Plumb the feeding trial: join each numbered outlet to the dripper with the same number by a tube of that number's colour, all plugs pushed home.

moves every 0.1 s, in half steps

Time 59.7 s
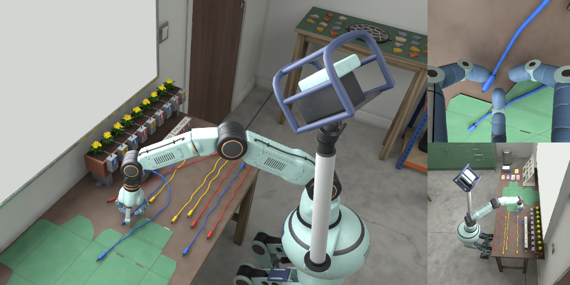C541 R443805486493599488586500448027t500478633i519511633m482510632e529712500

R499508494
R500510498
R500512500
R500512500
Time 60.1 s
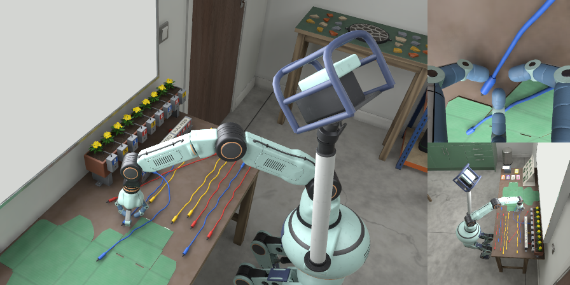C541 R443807486493599488586500449027t500478633i519511633m482510632e529713499

R500510500
R500506500
R500506500
R500500500i500500501
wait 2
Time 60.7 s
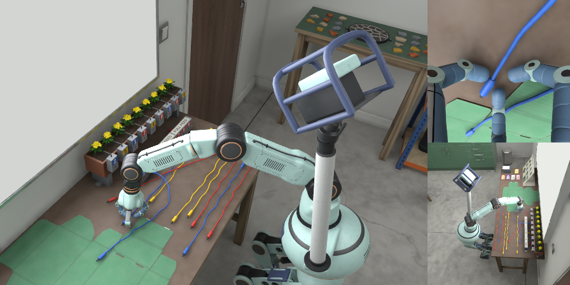C541 R443808486493599488586500449026t500478633i518511632m482510632e529713499

Ri500500501
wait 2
R498502500t500505500i496498501m504498500
R498502502i496498500
Rt500505500i496497500m504498500
Rt500504500i496497500m504498500
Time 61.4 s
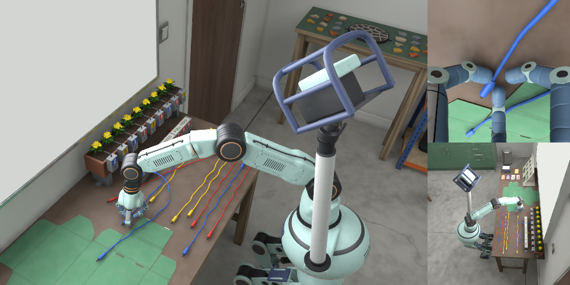C541 R443808486493599488586500449018t500483633i514509632m485509632e528714499

Rt500504500i496497500m504497500
Rt500504500i496498500m504497500
Rt500504500i496498500m504497500
Rt500499500i496498501m500500499
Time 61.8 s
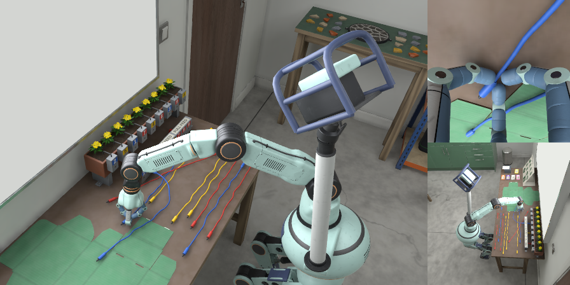C541 R443808486493599488586500449009t500487633i510506632m488507633e528714499

Ri496498500m499500499
Ri496497500
Ri495497500
hold
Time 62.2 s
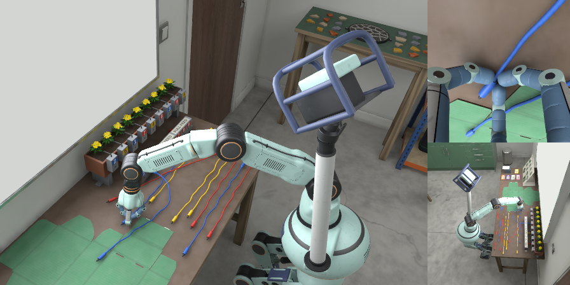C541 R443808486493599488586500449008t500485633i506504633m488507632e528714499

Ri495497500
Rt500501500i499499499m501500500
R500498500t500511493i487492487m514492490
R500492500t500521484i477487472m524486477
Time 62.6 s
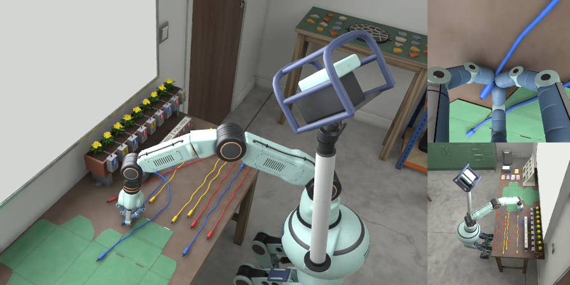C541 R443808486493599488586500449004t500486633i503502633m490506631e529713499

R500482500t500526477i472483460m528483467
R500474500t500522481i474485467m524486474
R500470500t500518486i476486475m520488480
R498470500t500518486
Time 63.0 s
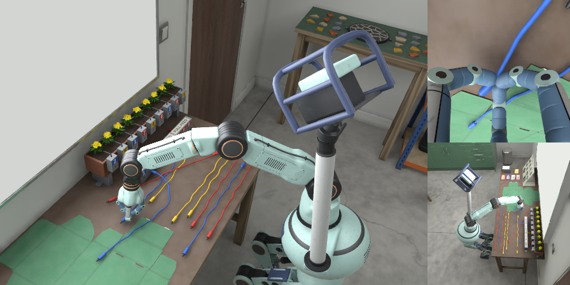C541 R443803486493599488586500449000t500489631i503502631m493505631e530711500

R500482500t500519485i475485472m522487477
Rt500520484i474485470m523486475
R500500500t500521483m523486474
Ri473484468m523485473
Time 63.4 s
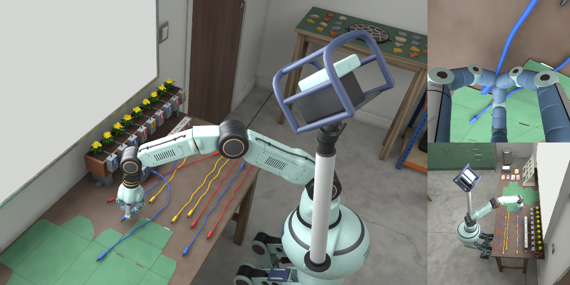C541 R443800486493599488586500449000t500490632i503502632m493505631e530710500

Rt500522482i473484467m524485472
Rt500522481i472483466m525485471
Rt500523480i472483465m525484470
R501486496496500501500t500523479i471482463m526484468
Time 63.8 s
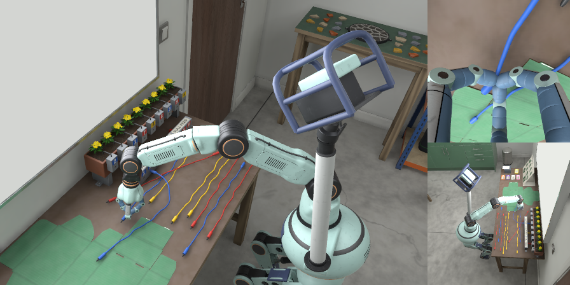C541 R443800486493599488586500449000t500490632i503502632m493505632e530710500

R502468491493500504500i471482462
R505440485487498507500t500524478i470482461m527483466
R506412480484496510500t500524477i470482460
R507388476478496513500m527483465
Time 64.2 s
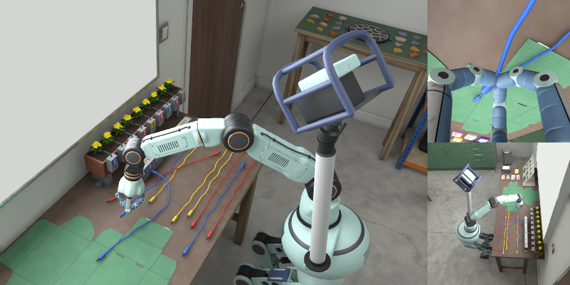C541 R444788483489597480587500450000t500490632i503502632m493505632e535702501

R506370474474500514500t500525477i470482459
R505364478476506513500
R504362483481514515500
R505362487484524512500
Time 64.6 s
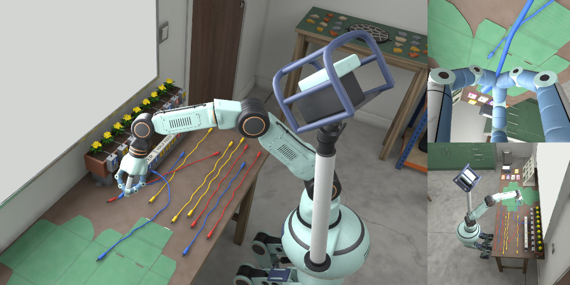C541 R444758478476591465584501446000t500490632i503503632m493505632e545688503

R508362488488534509500
R511364485490538508500
R516366480490538510500
R523372474492538508500
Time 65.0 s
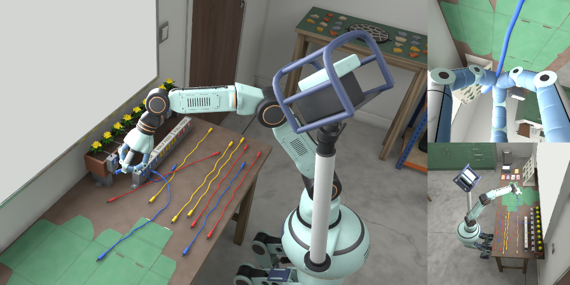C541 R446727475460585466566501425000t500490632i503503632m493505632e559676502

R528382469493538506500
R533392464495536505500
R538404461497532505500
R538418461498530502500
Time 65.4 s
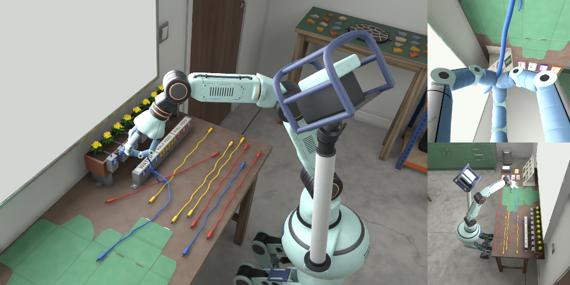C541 R453703467448582475544500410000t500490632i503503632m493505632e570669499

R537428463500530500500
R539436471500534498500
R539444481500536498500
R539454500500542500500
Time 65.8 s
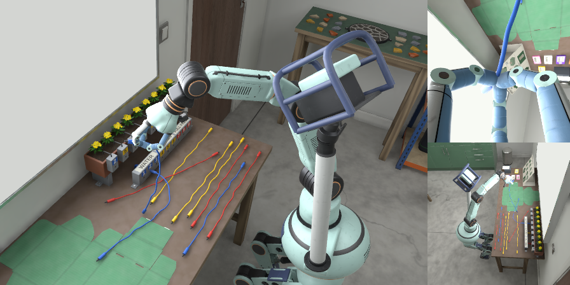C541 R462689461444582488520500402000t500491632i503503632m493505632e575666496

R536466516500548500500
R531484538500550500500
R523500558500552500500
R517518576500554500500
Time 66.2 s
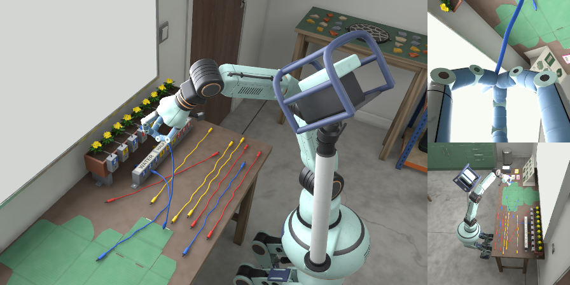C541 R468685470443582510483500401000t500491632i503503632m493505632e579664496

R511532588500552500500
R508546599500550500500
R505558605500550500500
R504566610502550500500
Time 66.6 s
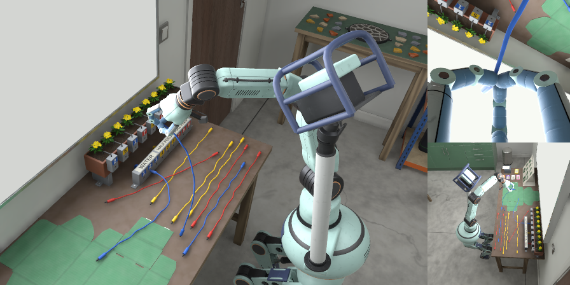C541 R470694491451582530447499415000t500491632i503503632m493505632e582663500

R504576610502550498500
R505586605500548498500
R508590599500542498500
R515600593499528496500
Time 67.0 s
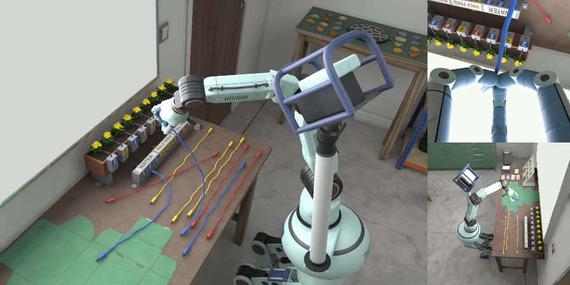C541 R472712515465582544421500439000t500491632i503503633m493505632e580664502

R520606582497512495500
R529614567494496493500
R535622554492482492500
R535626539492474490500
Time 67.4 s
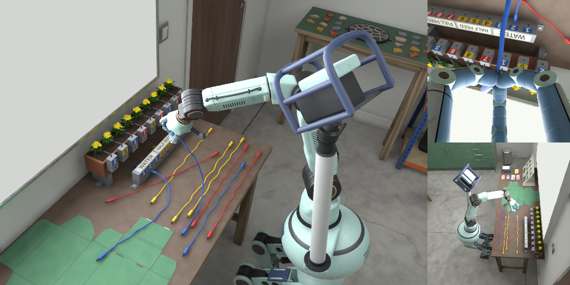C541 R478738531469586541422501438000t500491632i503503633m493505632e583663506

R534628531490470490500
R527632529490470490500
R519632529492470490500
R505632534492472490500
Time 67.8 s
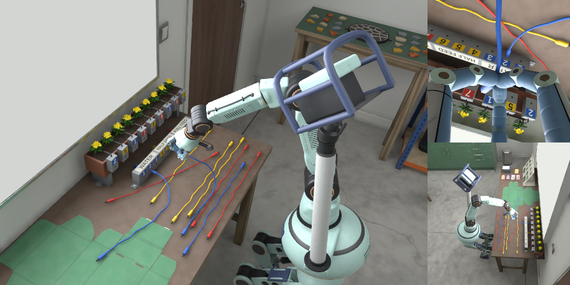C541 R484767537468591527438502422000t500491632i503503632m493505632e578665509

R492624537492476492500
R481610535492480493500
R474590532495484495500
R471568527497490497500
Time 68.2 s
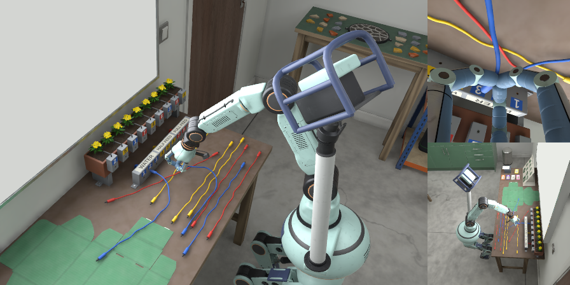C541 R480791545470594518451500413000t500491632i503503633m493505632e563675516

R470550521498494498500
R473536516
R476526513500498502500
R485514507
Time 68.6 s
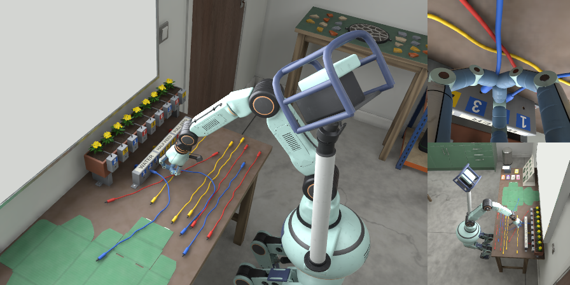C541 R475800548470594516453500412000t500491632i503503633m493505632e555682520

hold
R500500500
hold
hold
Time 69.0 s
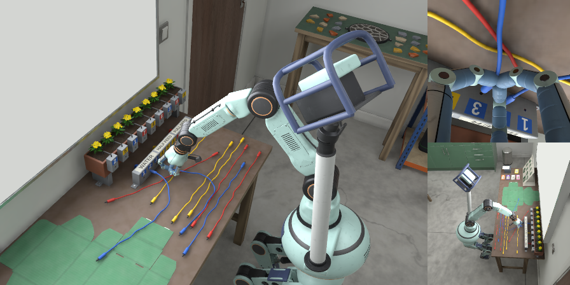C541 R474801549469594516454500411000t500491632i503503633m493505632e555683520

R496502501
R494506501
R496506501
hold
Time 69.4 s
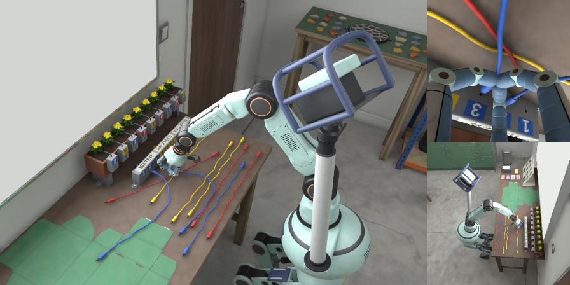C541 R473802549469594516454500411000t500491632i503503632m493505632e554683520

hold
hold
hold
R499498504503496503500
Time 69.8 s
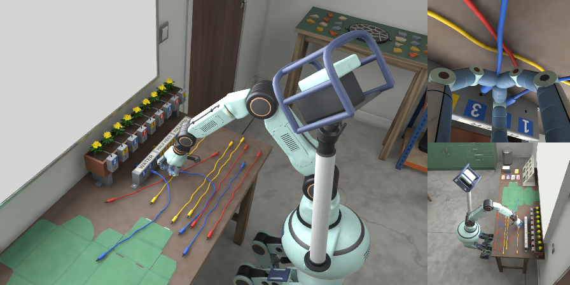C541 R473802549469594516454500411000t500491632i503503632m493505632e554683520

R497498507504492507500
R495500505503492505500
R490502502
R490504500
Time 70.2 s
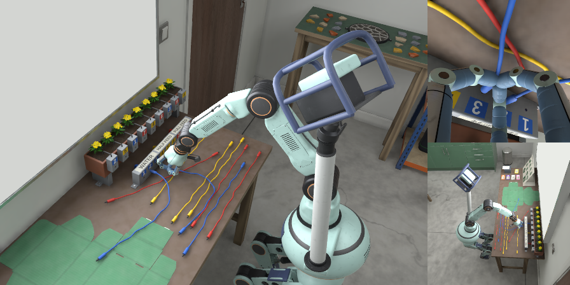C541 R472802550465592516458500409000t500491632i503503632m493505632e554683521

R490504502
R492504502
R492502502
R491500504
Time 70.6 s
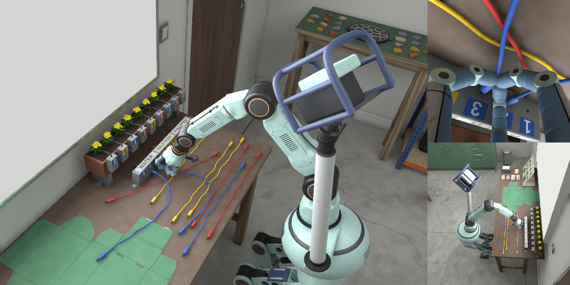C541 R470803550465592516458500409000t500491632i503503632m493505632e553685521

R491498504500500502500
R491498506
R489500507500500502500
R485500507
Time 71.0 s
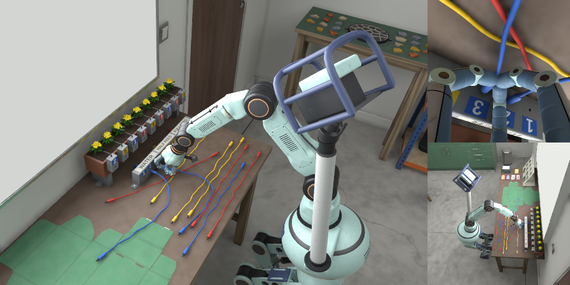C541 R469802551465592517458500409000t500491632i503503632m493505632e552685521

R485500507500500502500
R481498508
R479498509
R479496509501500504500
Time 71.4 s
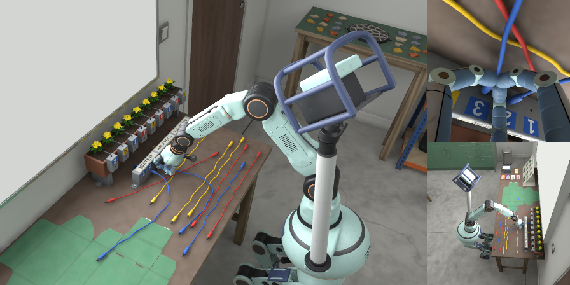C541 R468803551465592517457500409000t500491632i503503632m493505632e552686522

R481496508
hold
hold
R495498503500500500500i470482460m527483465
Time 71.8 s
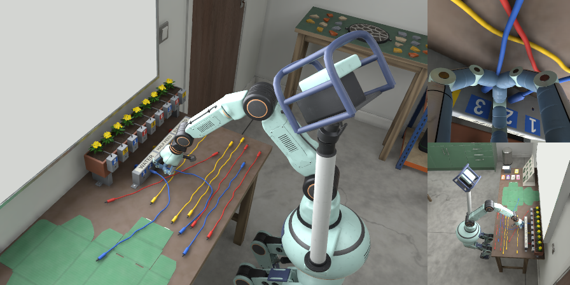C541 R467803552464592517457500410000t500491632i503503632m493505632e551686522

R502500500t500517485i478486473m520487476
R504502499t500501495i497497492m504496493
R506502499t500490500i514507499m490504500
R505498497t500488500i517508500m488505501
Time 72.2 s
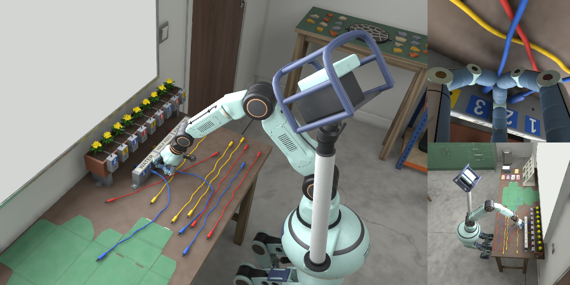C541 R468803552464592517457500410003t500487631i505504631m492506630e552686522

R509494496t500488502i518509502
R516486497500502500500t500495501i509505502
R524478497500506498500i502501501
R536464504497516497500t500502500
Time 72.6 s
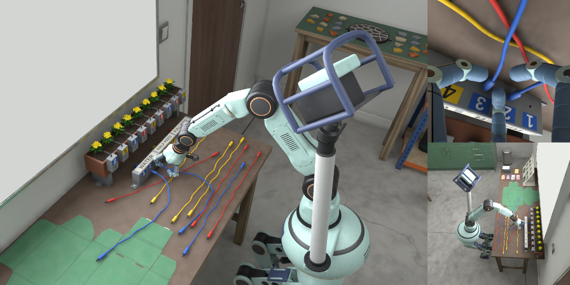C541 R471800551464592517455500410028t500477633i520511633m482510633e555683521

R547458516497526497500
R555458535497540495500
R556464551494552493500
R554472566494558491500
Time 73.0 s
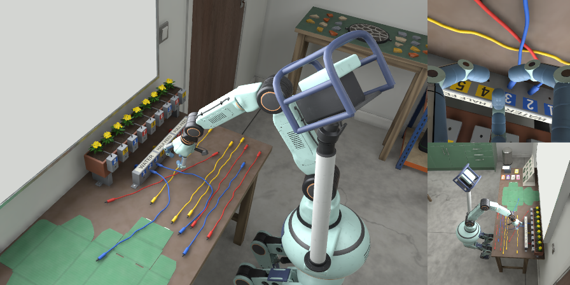C541 R483791558473594523432499427027t500479633i519511633m481510633e562677520

R551480575492560492500
R546486580492560493500
R543492581493560495500
R541496583491560496500
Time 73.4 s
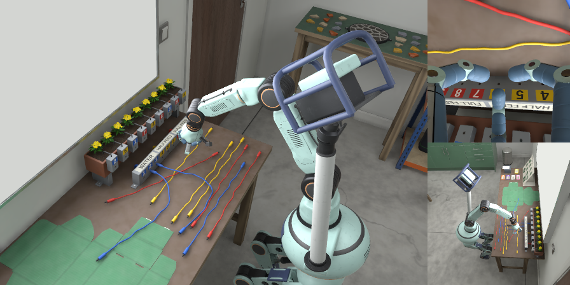C541 R494788575489596526407499464027t500479633i519511633m481510633e563678525

R541502583491560496500
R540506585491562498500
R540512585492560500500
R538518586492558500500
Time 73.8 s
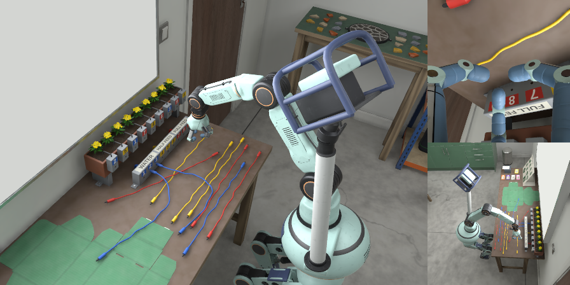C541 R503789594502598520401500510027t500479633i519511633m481510633e561684535

R535526584492554502500
R534536579494544501500
R530542569496532501500
R522542554498518502500
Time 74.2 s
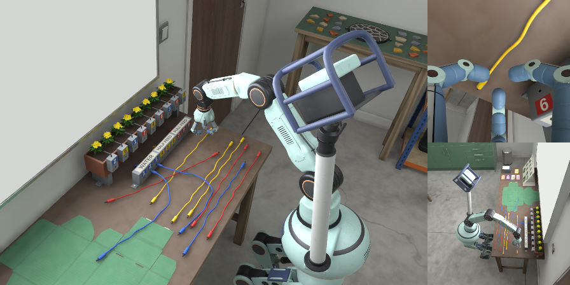C541 R510797611507599513410501543027t500479633i519511633m481510633e560694547

R517538537498508502500
R509528523
R504518509
R501508504502500500500
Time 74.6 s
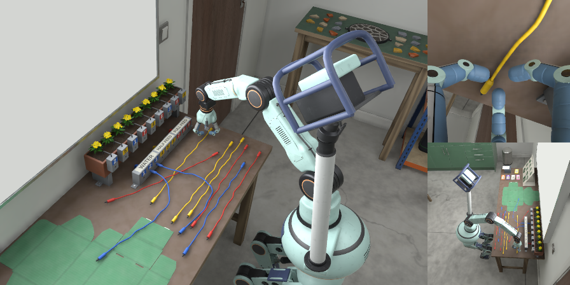C541 R513803617506599512411500546027t500479633i519511633m481510633e559698552

hold
hold
hold
R500500502
R501502506500502500500
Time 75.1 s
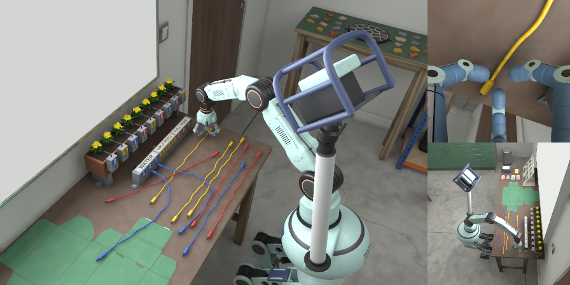C541 R513803617507599512411500546027t500479633i519511633m481510633e559699552

R502504510
R502504510
R502504510500502500500
R502504510
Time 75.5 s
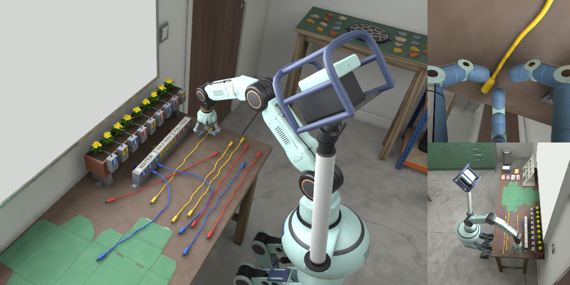C541 R513804619507599512412500548027t500479633i519511633m481510633e559700553

R500504510
R500506508
R501508506500502500500
R501510504
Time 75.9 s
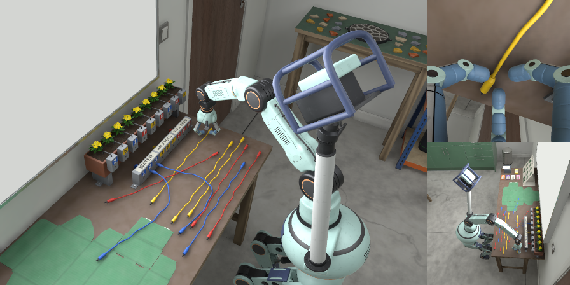C541 R513806621507599512413500549027t500479633i519511633m481510633e559702554

R500510500
R500510500
R500510500
R500510500
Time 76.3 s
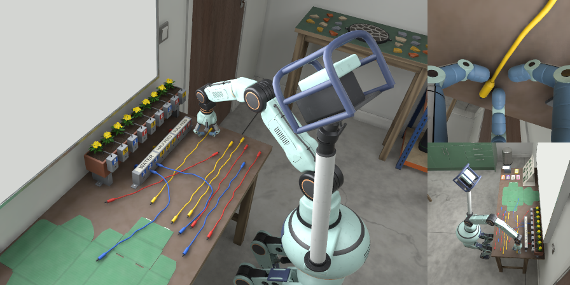C541 R513808621507599512413500549026t500479633i519510632m481510633e558703555

R500510500
R500500500
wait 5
Rt500501500i499500501m501500500
Rt500505500i496498500m505498500
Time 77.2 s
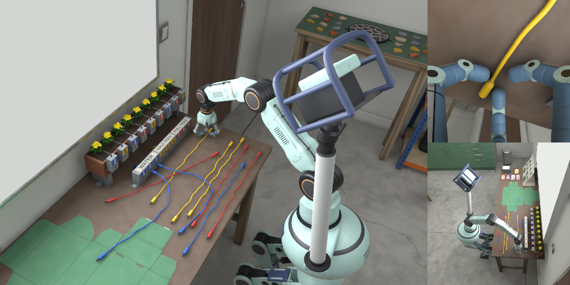C541 R513808621507599512413500549026t500479633i518510632m481511633e558703555

hold
Rt500504500i496498500m504497500
Rt500504500i496498500m504497500
Rt500504500i496498500m504497500
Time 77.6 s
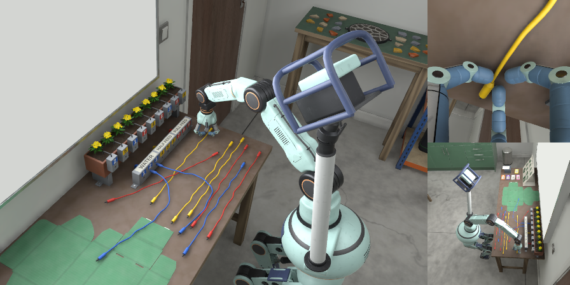C541 R513808621507599512413500549015t500484633i514508632m486508633e558703555

Rt500504500i496498500m505497500
Rt500504500i496497500m505497500
Rt500505500i496497500m505497500
Rt500505499i496497500m505497499
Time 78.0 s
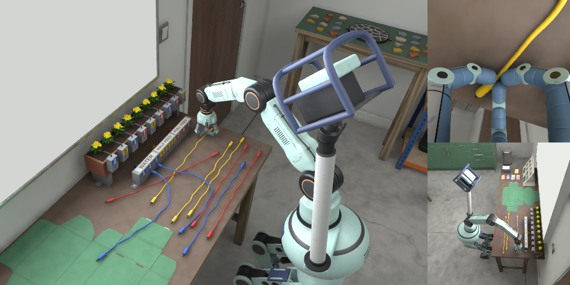C541 R513808621507599512413500549006t500488633i510506633m491506633e558703555

Rt500506499i495497500m505497499
Rt500501499i495497499m505496499
Ri499499498
Ri499499498m504496499
